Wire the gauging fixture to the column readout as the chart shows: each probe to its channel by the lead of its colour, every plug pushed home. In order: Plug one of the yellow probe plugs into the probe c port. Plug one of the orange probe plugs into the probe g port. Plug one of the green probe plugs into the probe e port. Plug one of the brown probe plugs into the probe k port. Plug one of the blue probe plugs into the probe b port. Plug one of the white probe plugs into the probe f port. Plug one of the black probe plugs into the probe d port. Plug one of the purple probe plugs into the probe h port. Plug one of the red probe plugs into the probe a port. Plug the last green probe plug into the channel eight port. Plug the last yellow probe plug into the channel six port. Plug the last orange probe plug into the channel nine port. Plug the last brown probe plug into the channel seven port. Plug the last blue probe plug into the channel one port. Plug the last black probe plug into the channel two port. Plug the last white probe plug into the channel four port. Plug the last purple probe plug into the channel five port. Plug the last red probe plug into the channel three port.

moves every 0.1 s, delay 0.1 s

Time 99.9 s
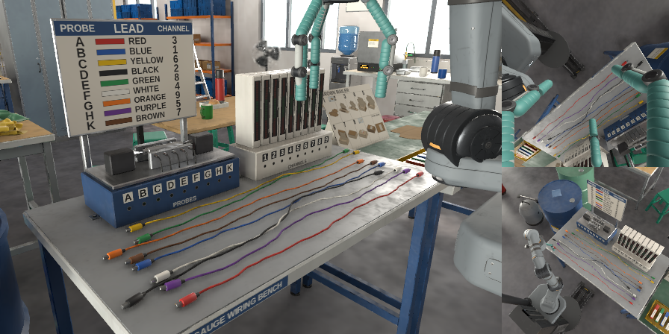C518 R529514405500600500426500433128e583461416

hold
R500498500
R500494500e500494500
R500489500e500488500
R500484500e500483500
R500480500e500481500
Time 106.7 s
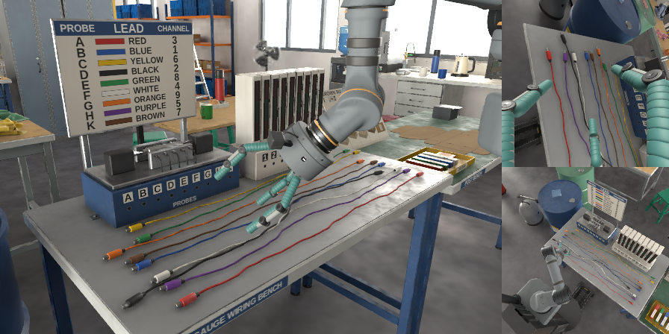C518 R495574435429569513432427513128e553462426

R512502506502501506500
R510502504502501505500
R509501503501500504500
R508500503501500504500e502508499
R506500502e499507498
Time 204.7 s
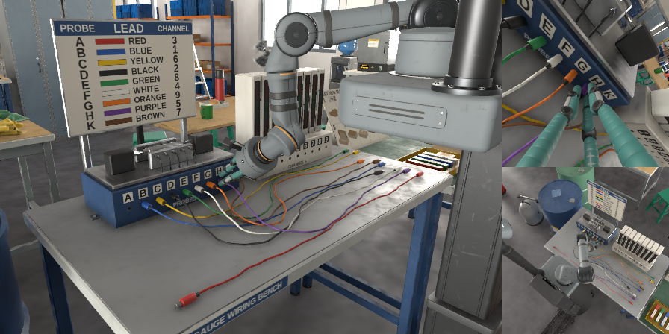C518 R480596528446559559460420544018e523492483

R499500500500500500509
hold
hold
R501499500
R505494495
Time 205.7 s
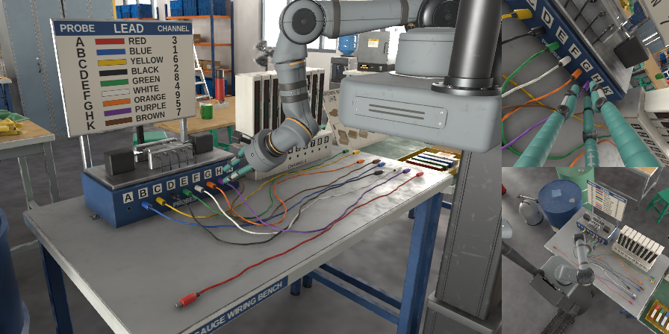C518 R485589519441560554456420540027e526485478

R504491461500477500500
R503493459500477501500
R502496457499477501500
R501497456499477500500
R501498455500477500500
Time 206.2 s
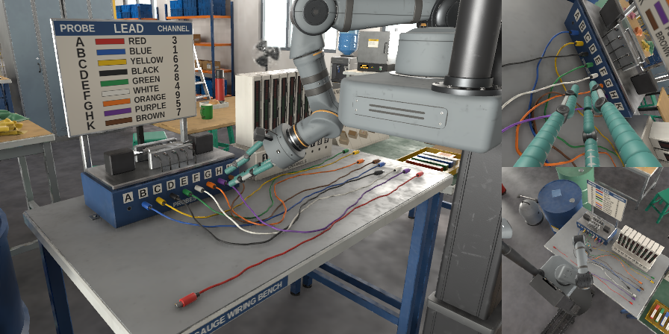C518 R488583497424559526444419519027e532481478

R500500453500476500500
R499501450500476500500
R499502448499477500500
R498504447499477500500e485507493
R497505446500477500500e484506491
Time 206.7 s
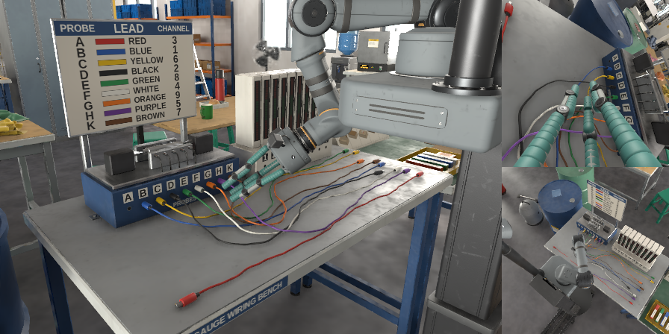C518 R488583471420559492441420494027e530482476

R496507443500477500500
R497508441499477500500
R497509441499478500500
R494511442500480500500
R493514447500483500500
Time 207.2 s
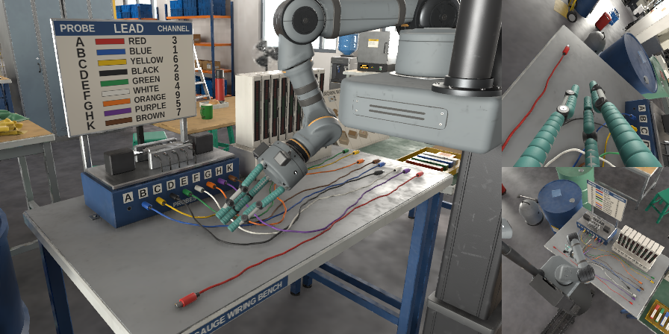C518 R486587440430559459449419471027e522486467

R493515455500487500500
R492515464500492500500
R492514473
R493512483
R494510490
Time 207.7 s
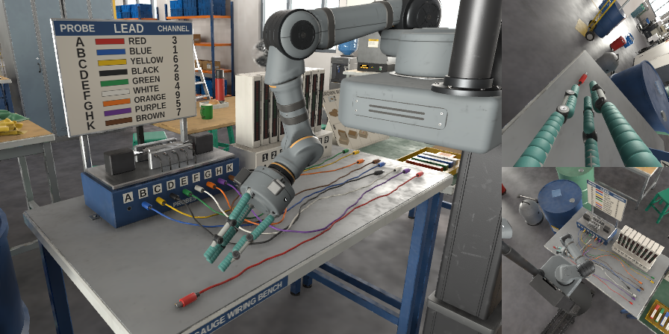C518 R481595417440559446456419461027e518493453

R496506496
hold
hold
hold
R495502496
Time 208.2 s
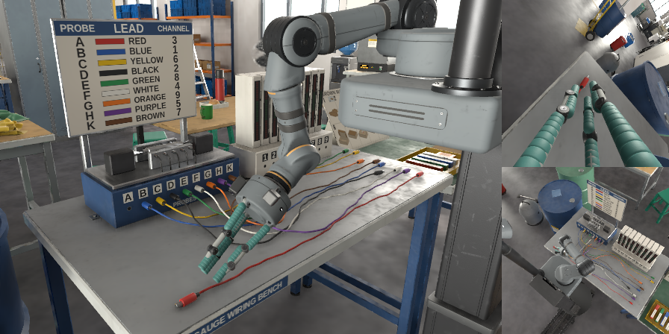C518 R480598414440559446456419461027e518495450

R489504492500499500500
R486508489
R485510489500499500500
R489510490500499500500
R493511494
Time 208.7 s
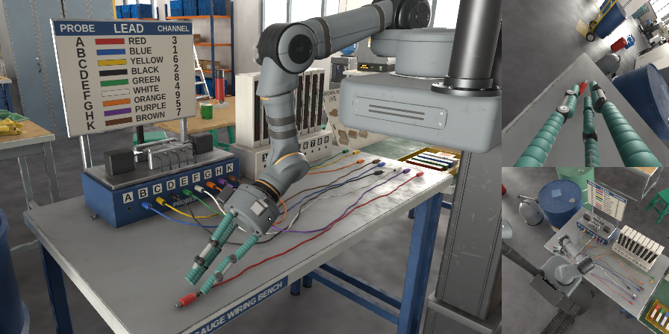C518 R473602409441558445457419460027e516498449

R496510497
R498507499
R499504499
R500503500500500500473
hold
